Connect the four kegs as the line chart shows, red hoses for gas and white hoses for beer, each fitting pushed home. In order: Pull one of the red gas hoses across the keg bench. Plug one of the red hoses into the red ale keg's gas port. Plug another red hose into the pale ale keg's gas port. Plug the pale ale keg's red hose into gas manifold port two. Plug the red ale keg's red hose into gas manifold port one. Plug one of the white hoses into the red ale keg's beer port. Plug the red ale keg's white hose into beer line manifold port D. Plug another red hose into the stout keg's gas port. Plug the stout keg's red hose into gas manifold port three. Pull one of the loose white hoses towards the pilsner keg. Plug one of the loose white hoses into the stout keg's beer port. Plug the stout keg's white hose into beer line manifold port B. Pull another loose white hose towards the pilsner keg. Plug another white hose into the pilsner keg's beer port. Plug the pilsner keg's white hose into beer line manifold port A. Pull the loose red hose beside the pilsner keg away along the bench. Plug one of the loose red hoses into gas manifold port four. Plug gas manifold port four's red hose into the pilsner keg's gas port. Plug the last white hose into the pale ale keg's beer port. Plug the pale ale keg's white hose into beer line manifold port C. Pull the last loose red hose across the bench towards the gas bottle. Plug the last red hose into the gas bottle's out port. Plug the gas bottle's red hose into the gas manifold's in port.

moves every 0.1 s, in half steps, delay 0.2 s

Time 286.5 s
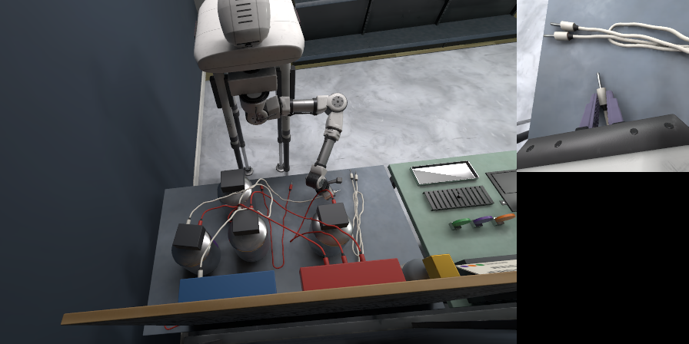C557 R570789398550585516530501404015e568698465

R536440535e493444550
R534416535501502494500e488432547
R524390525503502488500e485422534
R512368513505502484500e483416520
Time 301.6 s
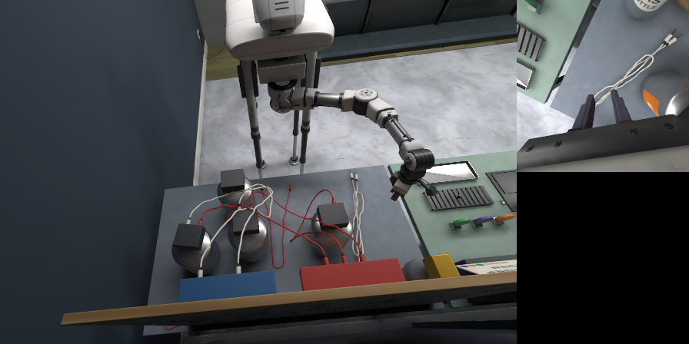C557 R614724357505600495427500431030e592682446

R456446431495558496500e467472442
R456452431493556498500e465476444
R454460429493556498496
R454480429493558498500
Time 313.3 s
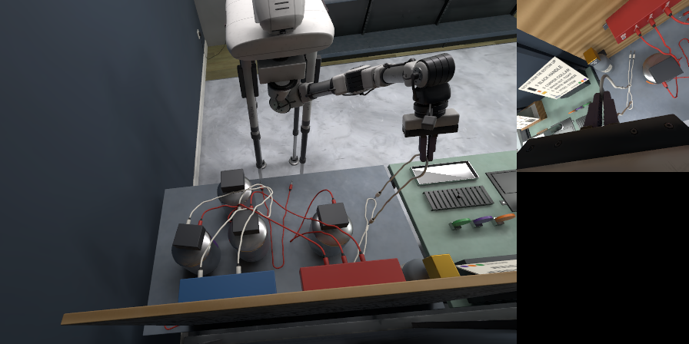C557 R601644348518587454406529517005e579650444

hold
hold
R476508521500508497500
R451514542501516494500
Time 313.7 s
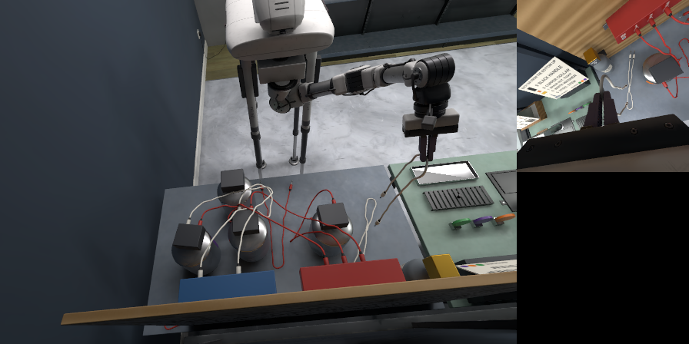C557 R601644348518587454406529517005e579650444

R444516549500528490500
R450514543502536486500
R447518542502540483500
R437520550503542480500e525522554
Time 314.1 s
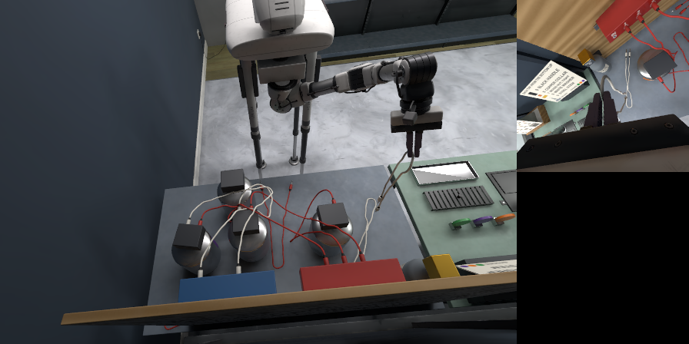C557 R593647355517586451411534529005e586655455

R426522561502542479500e524524559
R417524570502542479500e522526556
R412528573503542480500e520530550
R412530573503542480500e516528545
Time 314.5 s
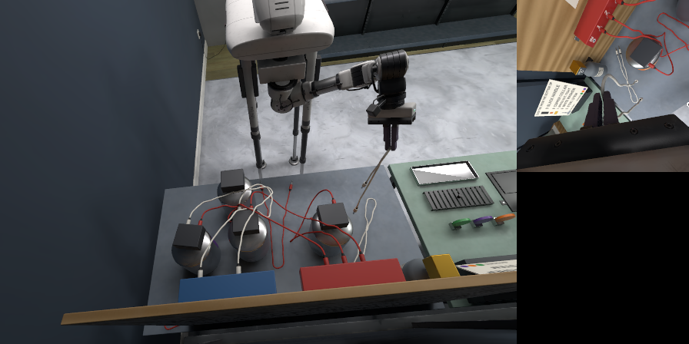C557 R580651366515584447428546553005e591660466

R413534570503542480500e514528539
R415538564502540479500e513530530
R422546553502536483500e513532520
R428552544503530488500e511530514
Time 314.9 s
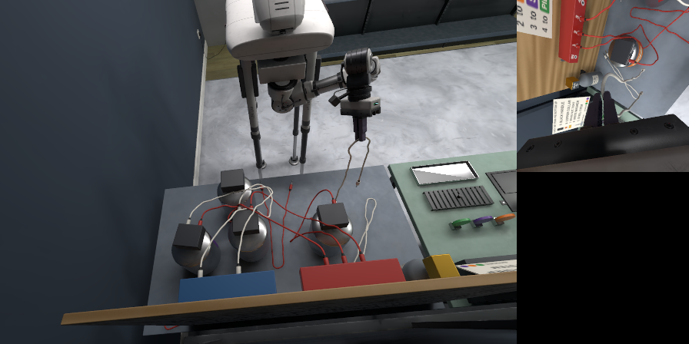C557 R562658380511582444454554570005e594666474

R433554540505520496500
R434556539504510505500
R434560535504506509500
R436568528504504509500e508526504
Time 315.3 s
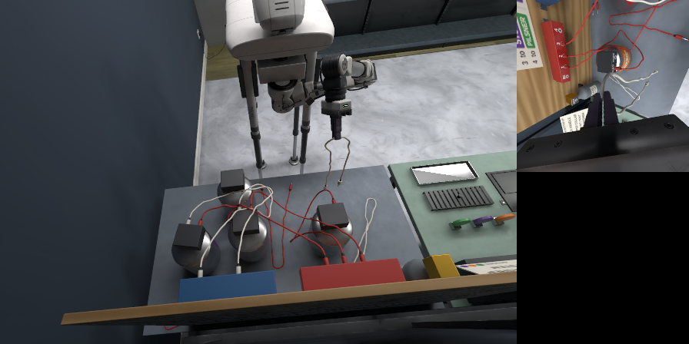C557 R548668389507583444471555578005e596672476

R440578520506502511500e506526498
R445586514508502511500e507530492
R446592508512502513500e507532482
R445596506515502514500
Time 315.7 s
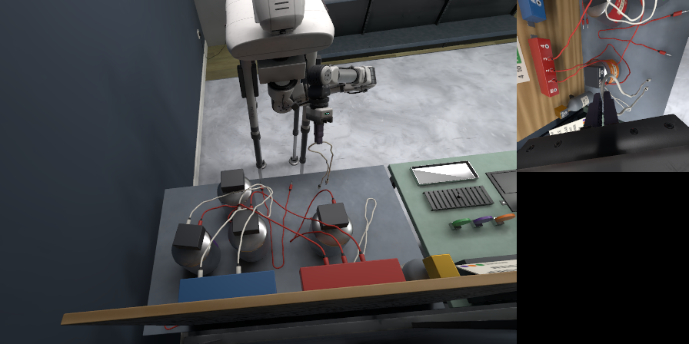C557 R535683395500584446468551580005e597678476

R442598509520502513500
R440598510522504513500e501524462
R438602511524502512500
R440606513526500511500
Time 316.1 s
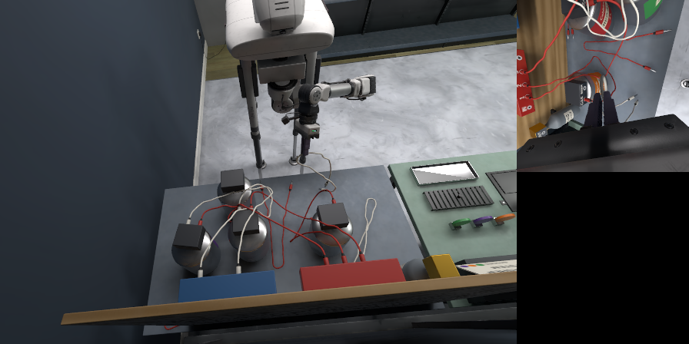C557 R524703397492590457466538586005e598683469

R437610512527500510500
R437612512528502507500e491526432
R438612511526502505500e486526428
R440612513524500502500e480526423
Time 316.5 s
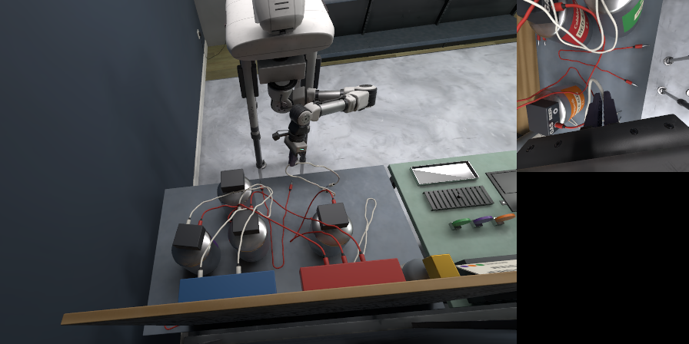C557 R511725399485595474464519591005e596689457

R441612512524500502500e472534419
R444612512524500499500
R448612511523500498500
R451606512522500496500
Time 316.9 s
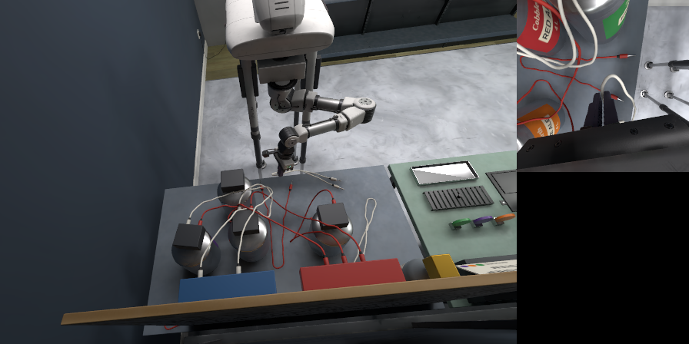C557 R499748401483598491464502593005e591696440

R457594510521500494500
R464582509518500494500
R470570507514500495500e462530453
R474562505509500496500
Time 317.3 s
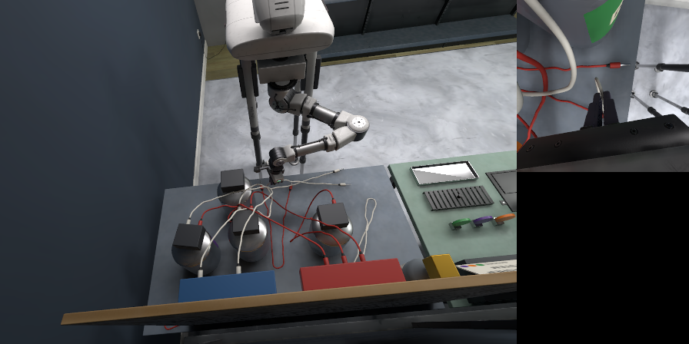C557 R490768404487599507464489593005e583706426

R477554502
R480548503502500499500
R486536501
R491526502499500498500
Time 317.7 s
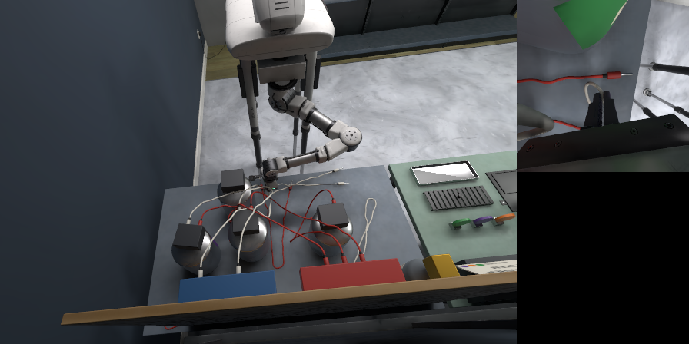C557 R485781405489599513464484592005e577712420

R496512501
hold
hold
R500500500
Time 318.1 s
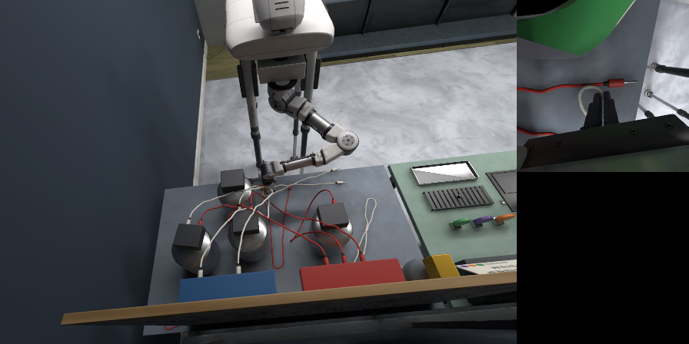C557 R483785405490599512464485592005e576713419

R500500500500500500521
hold
hold
hold
hold
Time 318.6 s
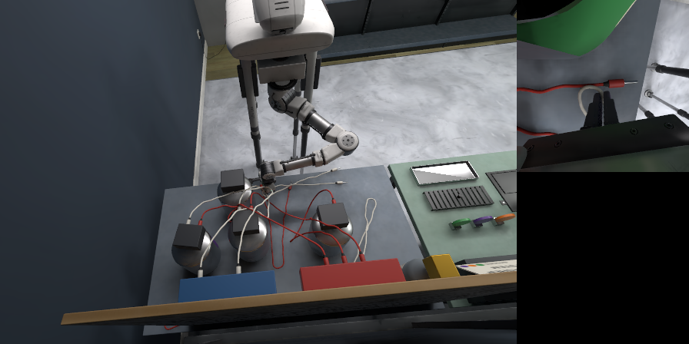C557 R483785405490599512464485592012e576713419

hold
hold
hold
hold
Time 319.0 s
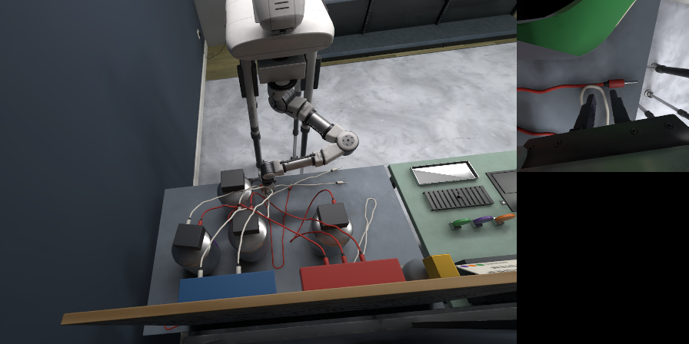C557 R483785405490599512464485592026e576713419

hold
hold
hold
hold
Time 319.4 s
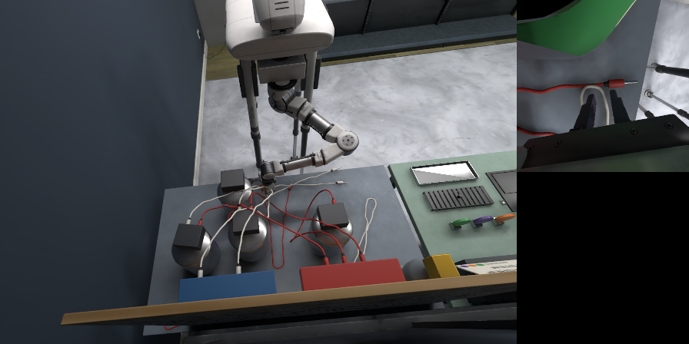C557 R483785405490599512464485592026e576713419

R500496497497500500500
R502474493485500494500
R506444491474498489500
R505414494477496492500e500438490
R506396495488490497503
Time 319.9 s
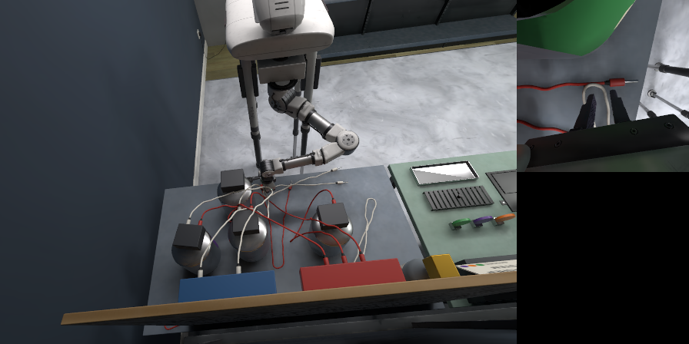C557 R484780404494600503463495593026e575709418

R512374499497480500500
R518356501500468503507
R521344504499458506500
R524340505499454506503e518418534
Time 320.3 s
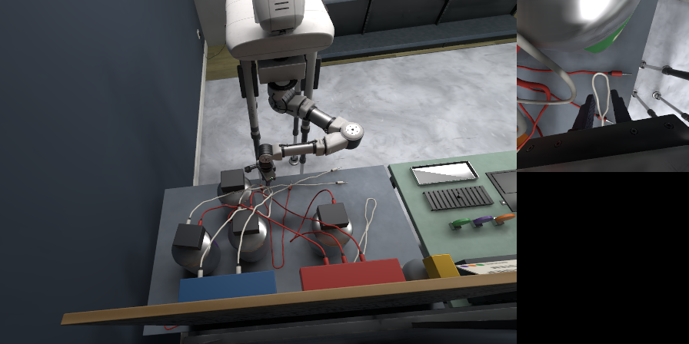C557 R486756403495600496451500587033e578697420

R525338506498452504500e515408536
R526340505498450504503e511406542
R533354508496442505500e515416554
R543372510496436505500e518424567
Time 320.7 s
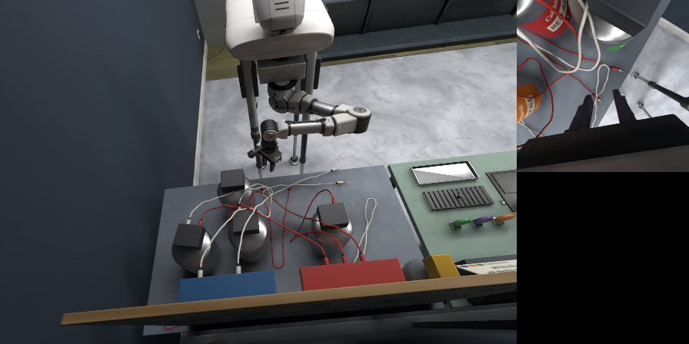C557 R491723405493599492425501566039e582679428

R551402512495432504500e522436576
R555430514495430504500
R558456514494428502500
R561474514494428502500
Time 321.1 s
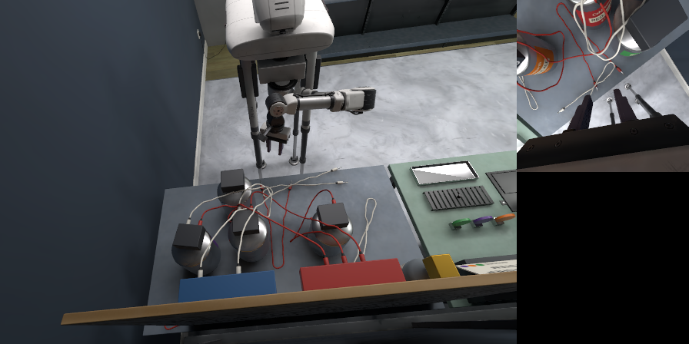C557 R500702407496599485403500526039e586666442

R564488515493430500500
R565496516492430499500e511474592
R566498518493430498500e504470589
R564498519495430496500e502476579
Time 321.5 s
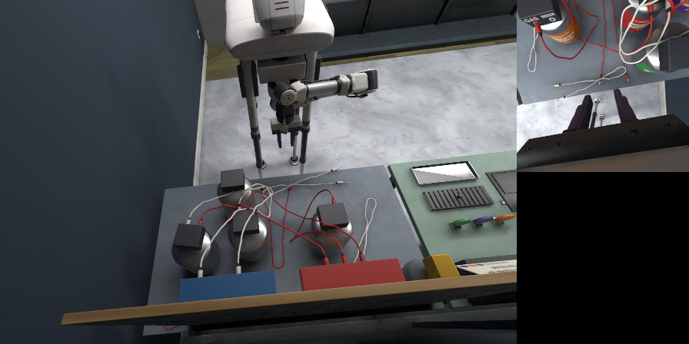C557 R513699410505598480403500476039e590661460

R564500519495432496500e504498552
R566502518494432495500e503502548
R566500518495430494500e502498543
R566498521495430494500e495490544
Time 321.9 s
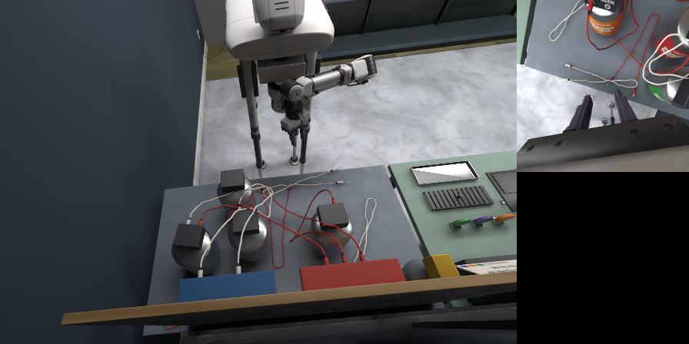C557 R526699414517597481426500433039e591659473

R564500522497430492500e499496536
R564500522497430492500e500502527
R562500523498430491500e500502523
R564500525500430493500e499502526
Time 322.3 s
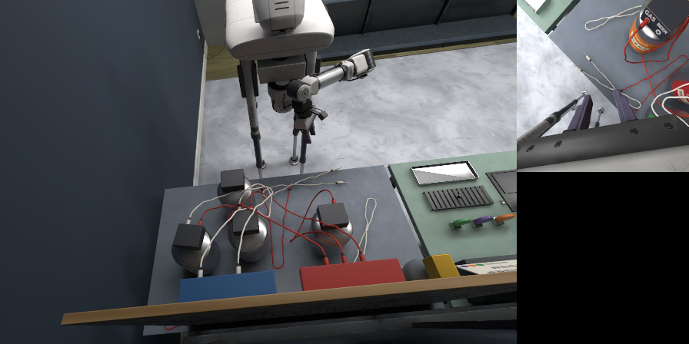C557 R541699418531595491473500404039e591658481

R564508525501430492500e499500526
R565520526501430492500e500504527
R566548528501432492500
R566578525502436493500
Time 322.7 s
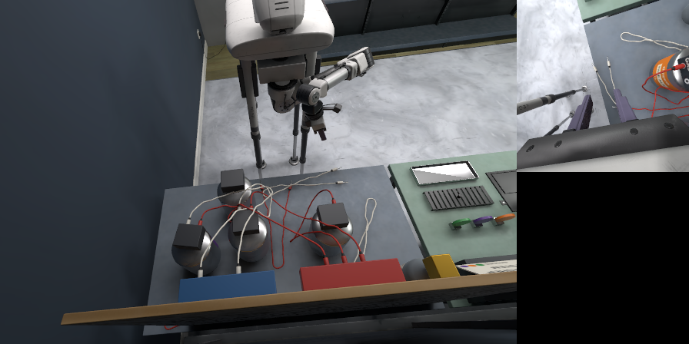C557 R552700423536593506516500401039e591659486

R557614522502454493500e502514529
R544642515502474496500e510530517
R531658512500490497500e519552506
R523662508e525570494
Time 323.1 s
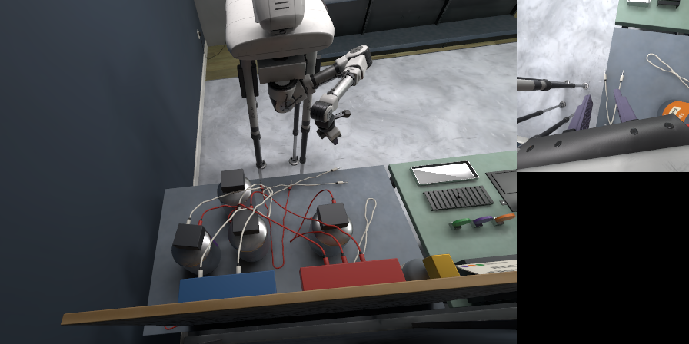C557 R564722427536591520548501413039e592663492

R519662506e526578488
R519660506e523582488
R519652506e520580493
R518636507e514586499
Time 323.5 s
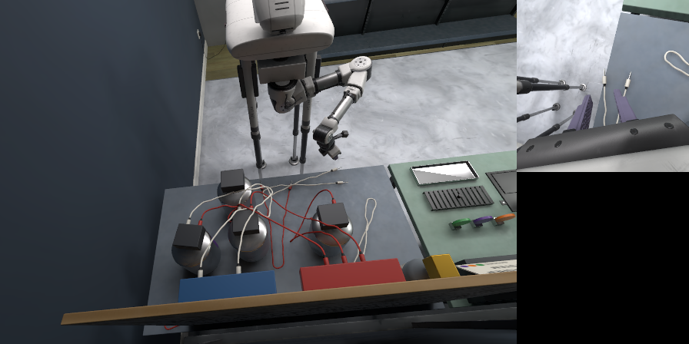C557 R569754429536591521550500413039e597678490

R514602505e509576506
R509570506e504550505
R505536504e501524504
Re501508504
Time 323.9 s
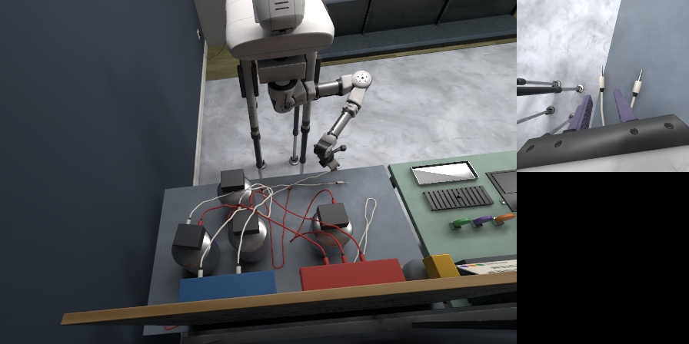C557 R572776431536591521550500413039e598692489

hold
hold
R499500498
hold
hold
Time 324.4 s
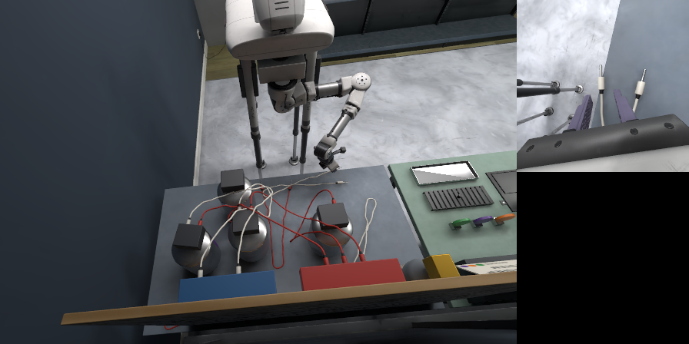C557 R573778431536591520549500413039e598693490

hold
R504508502500506500500
R508516507500512500497
R512526513500520500500
R516532515500524500500
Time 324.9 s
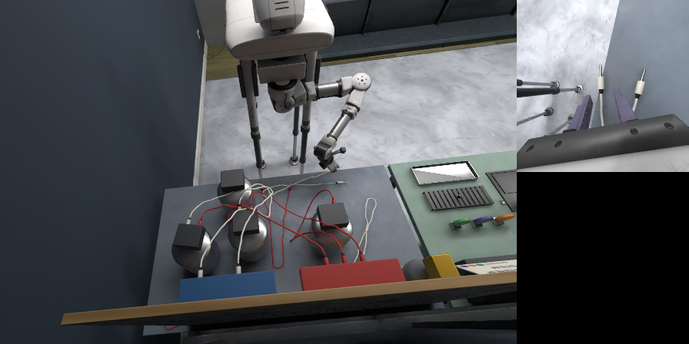C557 R573779431536591519547500412039e598694491

R518536514498520501500
R516536511498514501500
R513534508
R511528504e499510498
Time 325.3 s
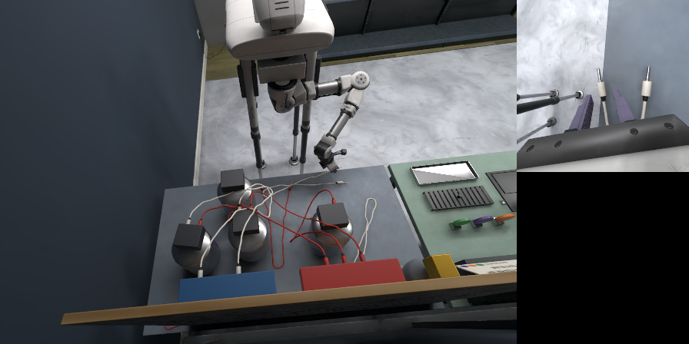C557 R576785434538592514534500406036e598694495

R507516502
hold
hold
R500502500500500500464
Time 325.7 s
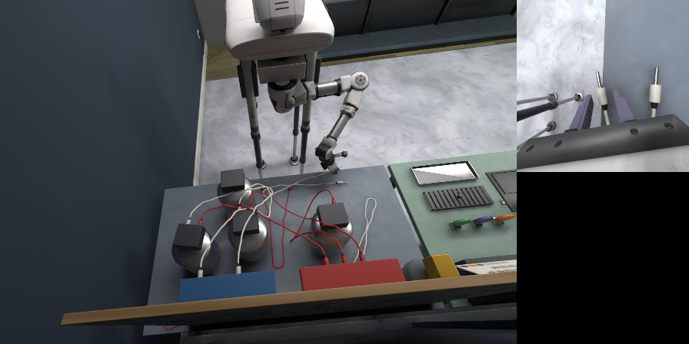C557 R578790434538592513532500405036e598695496

hold
hold
hold
R500502503503500500500
hold
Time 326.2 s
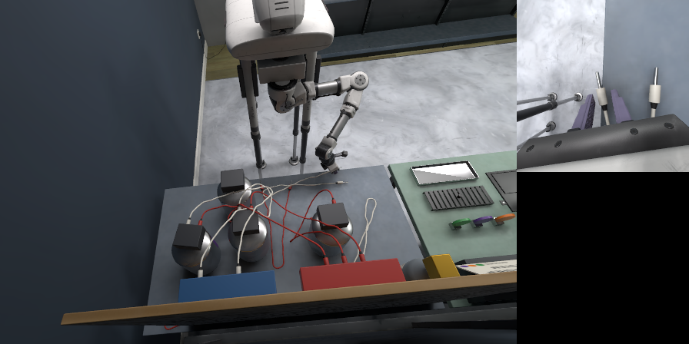C557 R578790434538592512532499405017e598695496

hold
hold
R498482501
R494460499
